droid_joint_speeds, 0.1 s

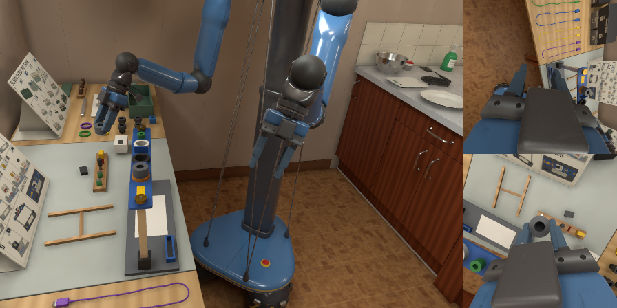R joints 20 5 112 4 -87 -8, 538 -366 244, 49 -11 -87, -20 -98 1, 38. L joints 10 30 104 11 -108 21, 643 274 390, 46 -10 -88, 36 -89 29, 51. Torso joints 820. Base. Camera 1264 504 813, -76 -39 -52, -50 86 8

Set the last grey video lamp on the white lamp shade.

[-0.52, 0.07, 0.31, -0.20, -0.37, 0.34, 0.70, 0.00, 0.00, -0.01, 0.00, 0.00, 0.00, 0.45, 0.000, 0.000, 0.000, 0.00]
